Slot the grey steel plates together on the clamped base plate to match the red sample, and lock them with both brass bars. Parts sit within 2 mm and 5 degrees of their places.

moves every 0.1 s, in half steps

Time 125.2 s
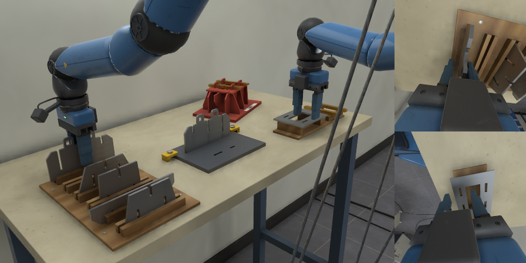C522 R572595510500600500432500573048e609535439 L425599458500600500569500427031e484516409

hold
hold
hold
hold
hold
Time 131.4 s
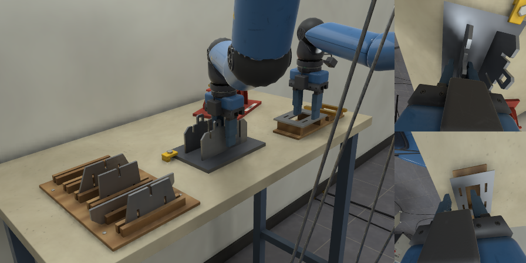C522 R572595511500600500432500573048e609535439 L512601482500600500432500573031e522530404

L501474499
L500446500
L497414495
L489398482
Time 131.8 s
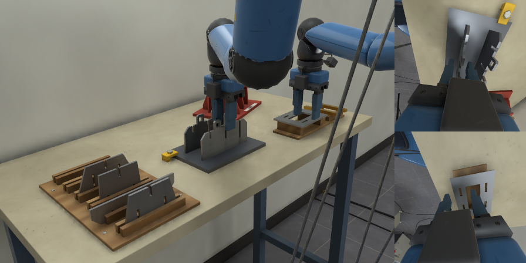C522 R572595511500600500432500573048e609535439 L512587481500600501432500573031e523530402

L475418453
L459452423
L448484405
L444506395
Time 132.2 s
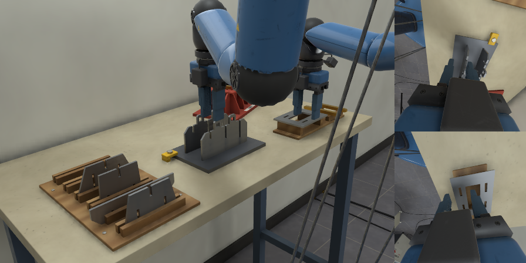C522 R572595511500600500432500573048e609535439 L503578464500600501432500573031e522534390

L443516393
L443518393
L442518394
L442518394
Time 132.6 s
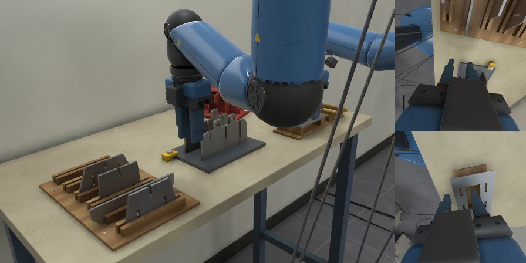C522 R572595510500600500432500573048e609535439 L490582441501600501432500573031e527535373

L442518394
L442518391
L441518393
L445522400
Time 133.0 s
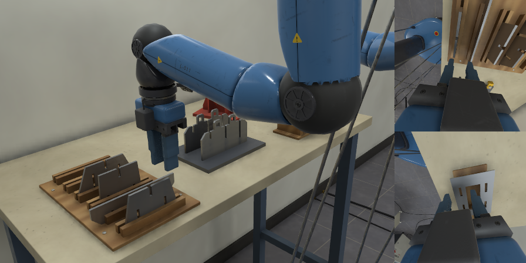C522 R572595510500600500432500573048e609535439 L478586418501600501432500573031e535535364

L458542422
L475562448
L486562474
L494552492
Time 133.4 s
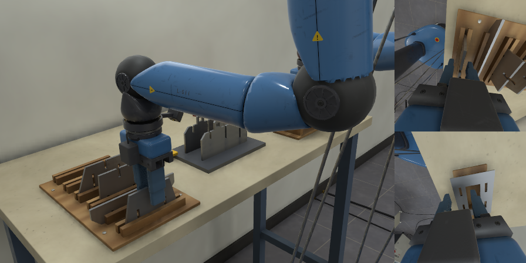C522 R572595510500600500432500573048e609535439 L473598408500600500432500573031e539534364

L499530499
hold
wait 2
L500500500500500500469
hold
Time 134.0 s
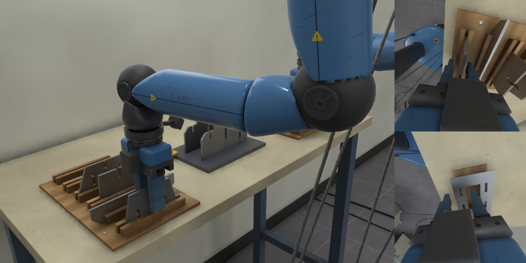C522 R572595510500600500432500573048e609535439 L473600408500600500432500573031e539534364

hold
hold
L500498500
hold
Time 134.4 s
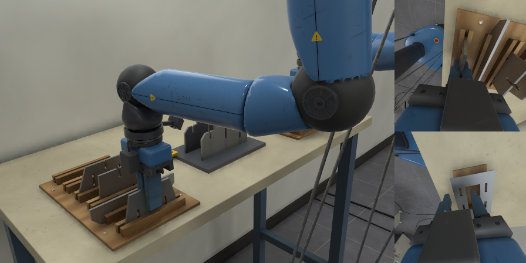C522 R572595510500600500432500573048e609535439 L473600408500600500432500573009e539534364

hold
hold
L500486500
L500462500
L508444518
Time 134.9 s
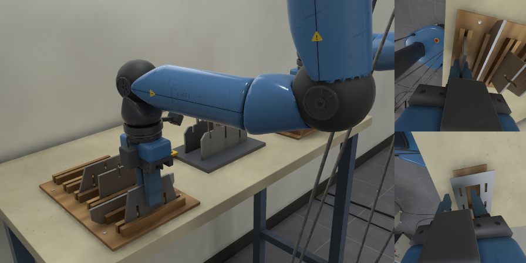C522 R572595510500600500432500573048e609535439 L472596408500600500432500573009e540534364

L521434548
L534438579500514500500
L542450600500536500500
L547462607500552500500
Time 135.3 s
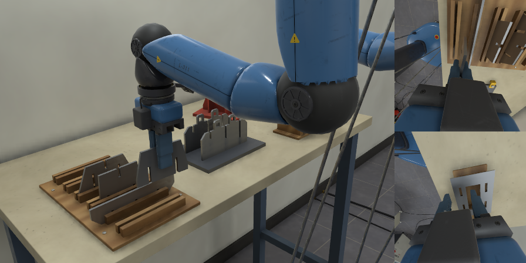C522 R572595510500600500432500573048e609535439 L479584423499600500442500581009e533535365

L548464611501562499500
L548466611501566499500
L548466611501568499500
L548466611501570499500
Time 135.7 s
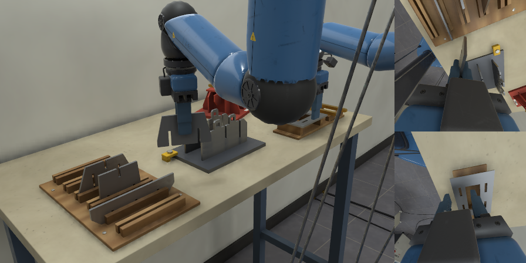C522 R572595510500600500432500573048e609535439 L489577448499600500486500599009e524535377

L547466609501572499500
L547466609501570499500
L548468611500568500500
L548486608500566500500
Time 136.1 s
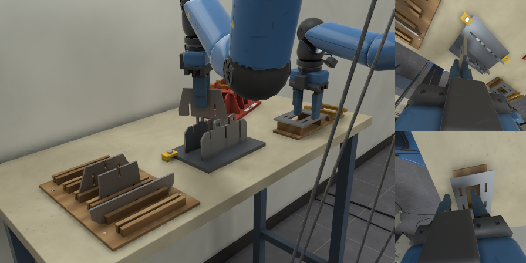C522 R572595510500600500432500573048e609535439 L500570472499600500539500592009e520532397

L545518602501562499500
L534544576501552499500
L518554537501536499500
L505542510503520500500
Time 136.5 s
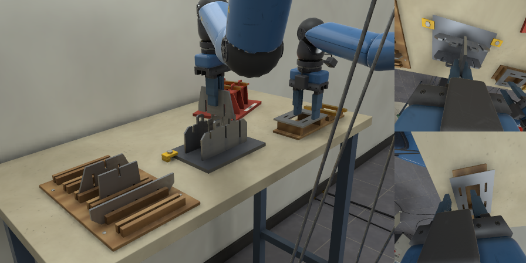C522 R572595511500600500432500573048e609535439 L507578488500600500571500571009e520527410

L499518499
hold
hold
hold
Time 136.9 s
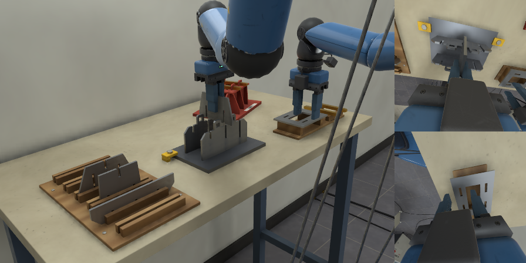C522 R572595510500600500432500573048e609535439 L507580488500600501573499568009e520528409

hold
hold
L501498501
hold
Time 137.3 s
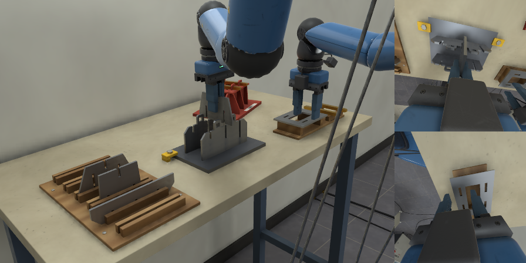C522 R572595511500600500432500573048e609535439 L507581488500600501573500569009e520528409

hold
hold
L501502499
L501504499497500500500
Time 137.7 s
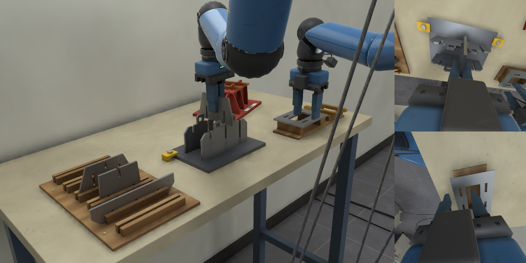C522 R572595511500600500432500573048e609535439 L507581488500600500573500569009e520528409

L501508499
L500510500
L500522500
L501534499
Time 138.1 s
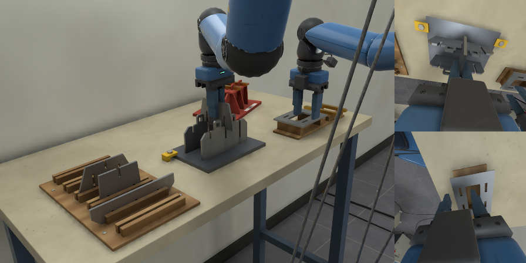C522 R572595511500600500432500573048e609535439 L507586488500600499573501569009e520527410

L501542499
L500546500
L500546500
L500542500
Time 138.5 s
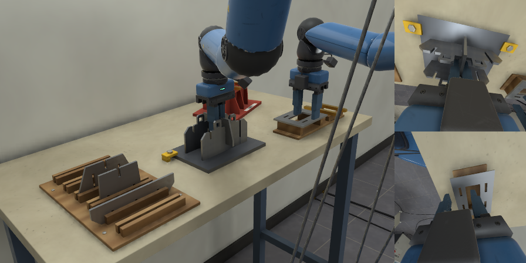C522 R572595510500600500432500573048e609535439 L507596488500600499573501569009e520527410

L500528500
L501516499
L501506499
hold
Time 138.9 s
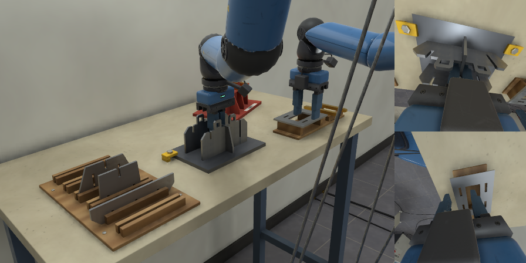C522 R572595510500600500432500573048e609535439 L507600488500600500573500569009e520527411

hold
hold
L500500500500500500522
hold
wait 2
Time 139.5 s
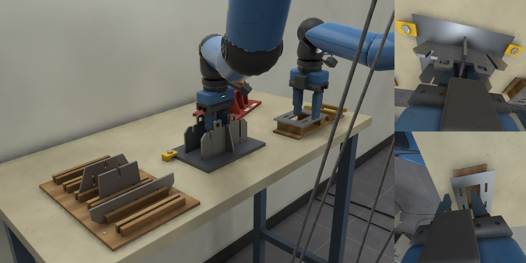C522 R572595510500600500432500573048e609535439 L507600488500600500573500569031e520527411

hold
hold
L500496500
L500476500
L500450497
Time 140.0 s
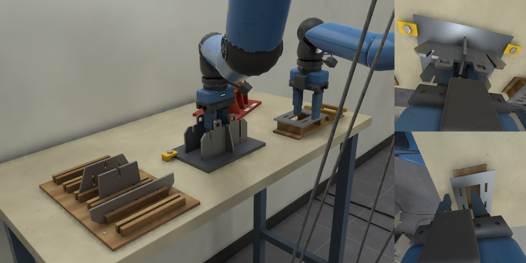C522 R572595511500600500432500573048e609535439 L507598488500600500573500569031e520527410

L491424489500504500500
L479408476500512500500
L459424453499530499500
L440452432499548499500
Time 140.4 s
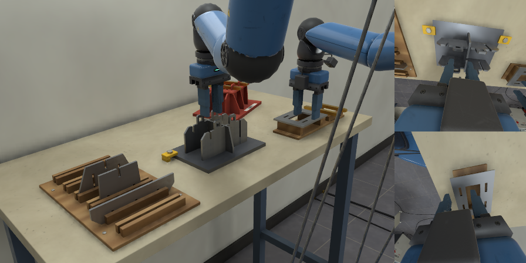C522 R572595511500600500432500573048e609535439 L502580483500600500580500560031e519529405

L429486420500558500500
L426510418499564501500
L426520418497566500500
L429522420500564500500
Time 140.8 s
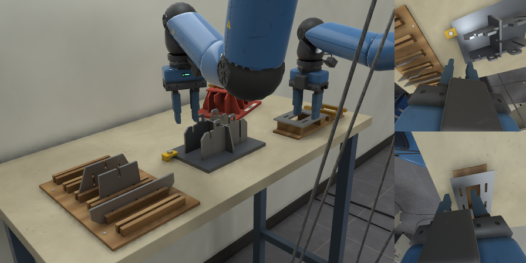C522 R572595510500600500432500573048e609535439 L487580465500600500598500517031e518533393

L431524422500564500500
L432522423499564501500
L431522422499564501500
L428524419499564501500
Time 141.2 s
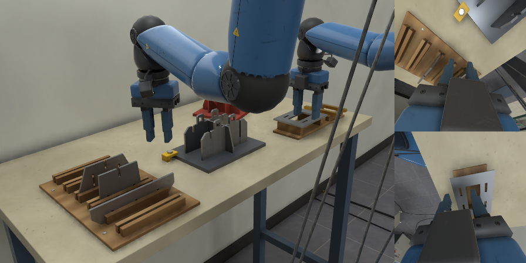C522 R572595510500600500432500573048e609535439 L472585448501600500595500469031e518534384

L426526418499564501500
L428530419499560501500
L440536432501546501500
L458542451500532500500
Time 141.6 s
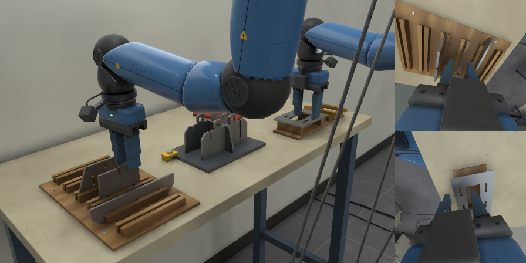C522 R572595510500600500432500573048e609535439 L457591431501600501574500433031e518535380

L477546474499518501500
L492544490
L500526497
L500508500
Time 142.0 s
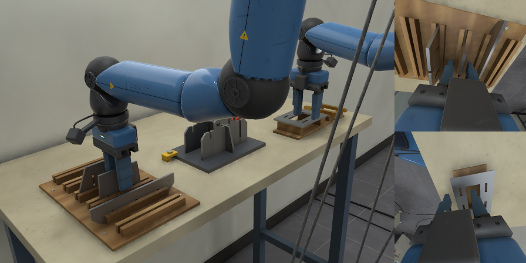C522 R572595510500600500432500573048e609535439 L454600428500600500568500427031e517535380

hold
hold
L500500500500500500469
hold
hold
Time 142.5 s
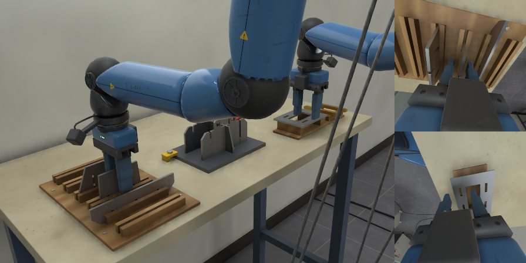C522 R572595510500600500432500573048e609535439 L454600428500600500568500427026e517535380

hold
hold
hold
L500494500
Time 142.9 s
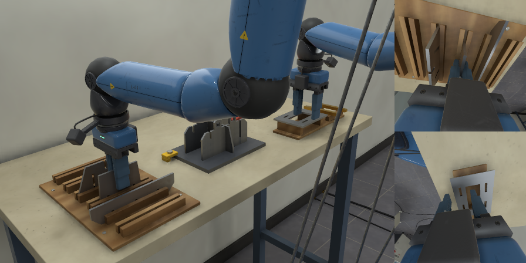C522 R572595510500600500432500573048e609535439 L454600428500600500568500427009e517535380

L500476500
L503454503
L515434516
L532424534500496500500
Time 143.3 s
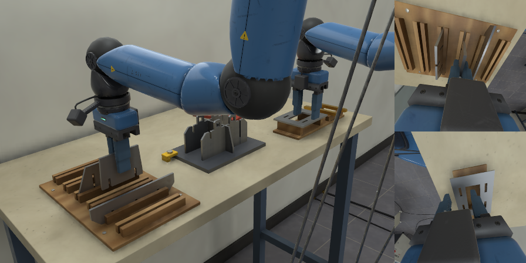C522 R572595510500600500432500573048e609535439 L456589430500600500569500427009e518535380

L551436557500482500500
L568456574500468500500
L577470582500456500500
L578476586501446499500
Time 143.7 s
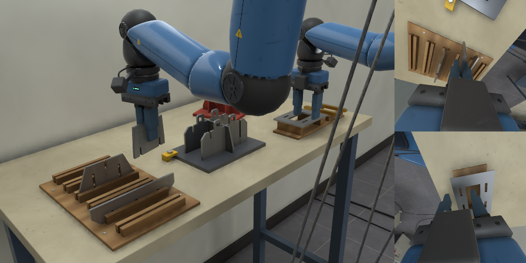C522 R572595510500600500432500573048e609535439 L471580447499600500586501448009e519535383

L578480586501442499500
L578480587500440500500
L581480586500438500500
L581480586501436499500
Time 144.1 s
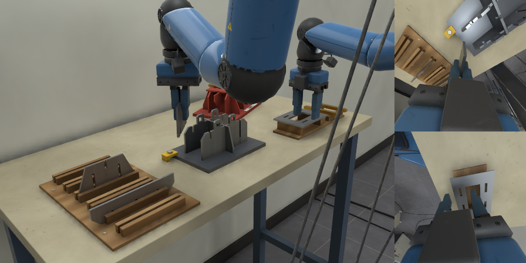C522 R572595510500600500432500573048e609535439 L488576466499600500600501492009e518533392

L578482587501436499500
L580480588501436499500
L580480588501438499500
L578484587501440499500
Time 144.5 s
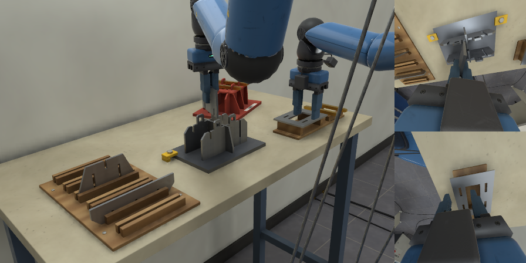C522 R572595511500600500432500573048e609535439 L505572485500600500592501539009e520529406

L574500582500444500500
L565520572500450500500
L541536545501464499500
L517542518503478500500
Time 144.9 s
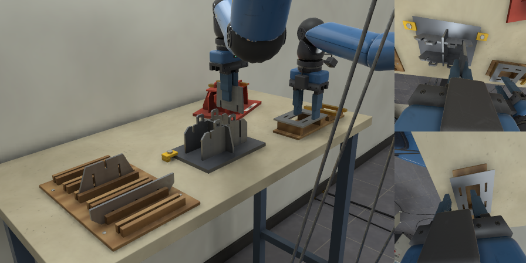C522 R572595511500600500432500573048e609535439 L517578498500600499575501566009e523523418

L501528501503488500500
R499498499 L500508497
hold
hold
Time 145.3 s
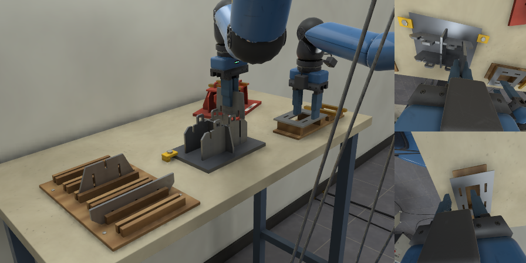C522 R572595510500600500432500573048e609535440 L517580498500600500573500569009e523523418

L500502500
L501506501
L500510500
L500512500
